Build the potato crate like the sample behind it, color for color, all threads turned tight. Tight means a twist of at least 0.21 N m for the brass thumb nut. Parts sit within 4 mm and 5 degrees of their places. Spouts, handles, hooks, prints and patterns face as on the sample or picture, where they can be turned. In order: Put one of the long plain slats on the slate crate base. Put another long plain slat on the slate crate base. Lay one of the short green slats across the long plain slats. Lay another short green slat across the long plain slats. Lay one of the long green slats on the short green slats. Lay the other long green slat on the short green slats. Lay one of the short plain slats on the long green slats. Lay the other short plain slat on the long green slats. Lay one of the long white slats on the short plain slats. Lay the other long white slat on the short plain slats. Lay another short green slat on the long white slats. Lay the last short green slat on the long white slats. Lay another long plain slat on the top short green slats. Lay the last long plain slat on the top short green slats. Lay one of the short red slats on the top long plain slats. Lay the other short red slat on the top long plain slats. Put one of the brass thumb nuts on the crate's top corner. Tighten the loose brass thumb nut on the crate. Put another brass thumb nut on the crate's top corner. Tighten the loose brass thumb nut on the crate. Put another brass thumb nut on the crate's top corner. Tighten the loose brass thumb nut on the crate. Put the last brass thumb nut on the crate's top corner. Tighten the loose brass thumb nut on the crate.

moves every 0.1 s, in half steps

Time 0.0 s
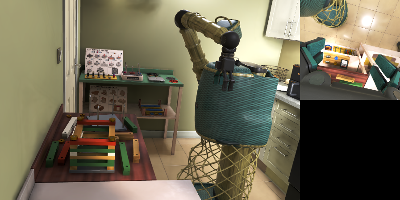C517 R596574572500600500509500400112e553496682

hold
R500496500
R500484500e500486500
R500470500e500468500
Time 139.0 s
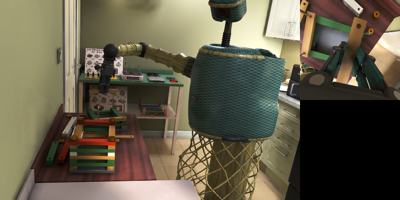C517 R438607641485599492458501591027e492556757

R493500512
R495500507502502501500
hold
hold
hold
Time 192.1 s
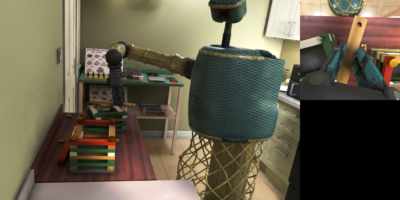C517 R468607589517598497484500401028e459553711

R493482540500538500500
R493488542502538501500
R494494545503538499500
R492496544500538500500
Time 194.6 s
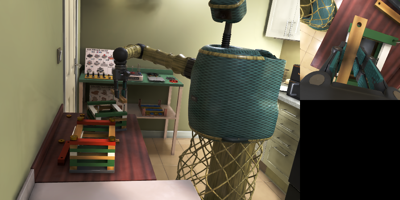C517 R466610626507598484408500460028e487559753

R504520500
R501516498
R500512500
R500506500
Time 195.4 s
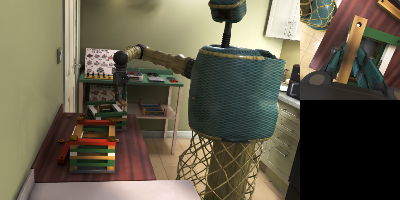C517 R467615626506599485408499460028e487560753

R505516498
R503524499501500503500
R501530498499500497500
R498528499498500493500
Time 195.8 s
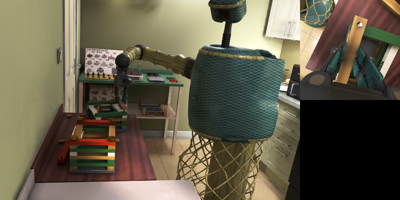C517 R467620626503599485409497460028e487561753

R498522499
R500518500500500496500
R501512498
R500506500
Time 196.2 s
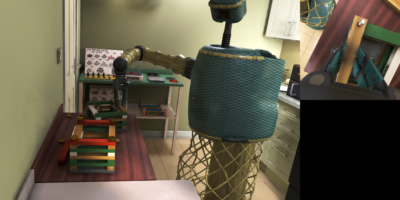C517 R467624626507599484409500460028e487562752

R500502500
hold
hold
R501500498500500500511
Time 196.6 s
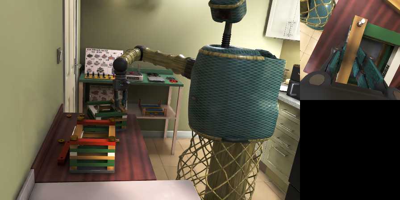C517 R467624626507598484409500460028e487562753

hold
hold
hold
R500492500500500500497e501506503
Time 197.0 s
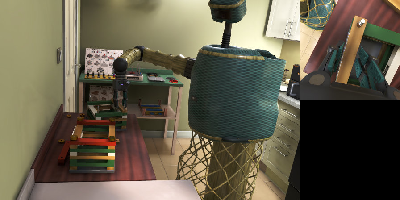C517 R467624626507598484409500460039e487562753

R500478500
R498468493500496500500
R495456479500488500500
R491456462502478501500
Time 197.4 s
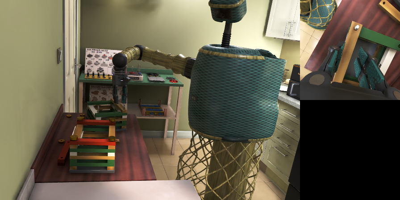C517 R466616623508598484411500454036e486561751

R487464448502470501500
R486474441499464502500
R486480441497464501500
R486486441497464501500
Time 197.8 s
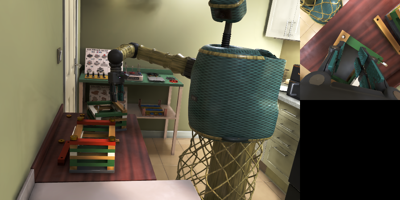C517 R462611611511598486427499432036e476556739

R484494441499462502500
R484502439499462502500e459502440
R484506439497464501500
R486512441497464501500
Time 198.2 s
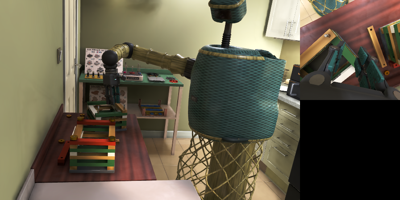C517 R458612598514598489449498414036e466556725

R484514441497464501500
R484520439497464501500
R484524439497464501500
R484526441497464501500
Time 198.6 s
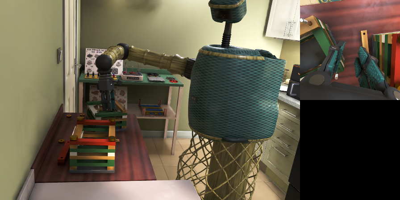C517 R455616585517598492475496403036e458557711

R484528441497464501500
R486532441497464501500e476520433
R486536441497466501500e478526434
R485534448497468501500
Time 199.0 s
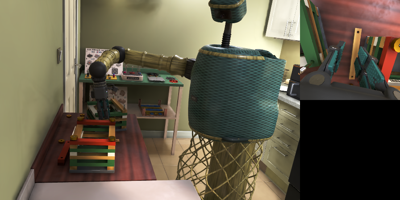C517 R451624572519598495502495400036e453561696

R488528457497474501500
R493520467499480502500
R495514479499486502500
R497510486499492502500
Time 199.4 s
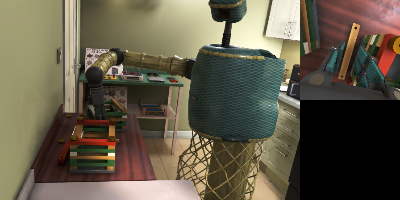C517 R449628565518598497516494401036e450563687

R497506490499496502500
hold
hold
hold
R504514500
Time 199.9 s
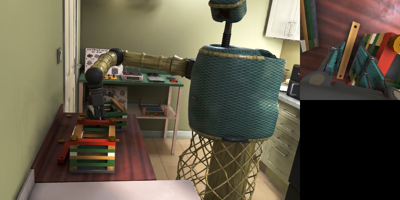C517 R449629565518598497517494402036e450563685

R507530498
R511552498
R514566497
R511572498498502499500
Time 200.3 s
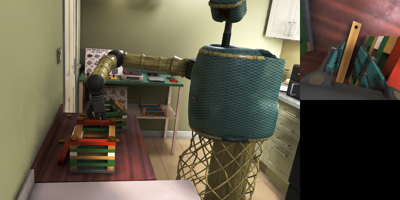C517 R451639564518598498517494402036e450568685

R508566496
R503550497500500500500e500530496
R501532496e500524496
R501520498
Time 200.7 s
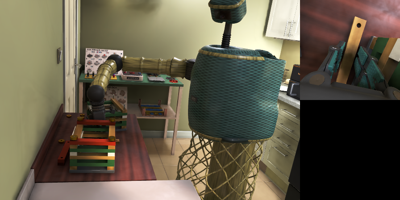C517 R452651564518598497517494402036e450574684

R503512499
hold
hold
R500500500500500500464
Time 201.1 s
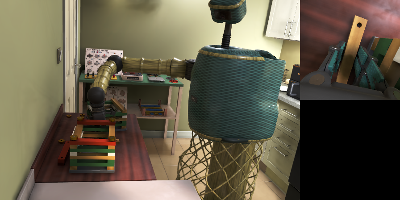C517 R452652564518598497517494402036e449575683

hold
hold
hold
R500498500
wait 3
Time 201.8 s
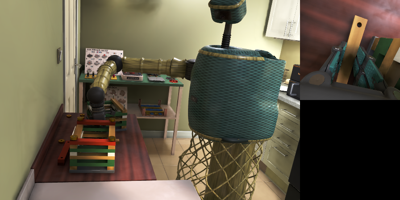C517 R452652564518598497517494402028e450575684

R500486500
R500470500500502500500
R498456506500510500500
R493446512500518500500
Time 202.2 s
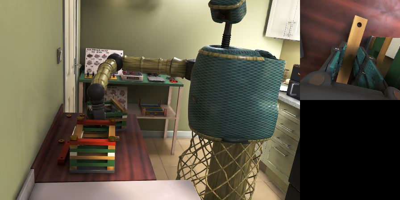C517 R451647564518598496513494401028e450572685

R489434517500526500500
R489428524500534500500
R489426524500536500500
R486426525500536500500
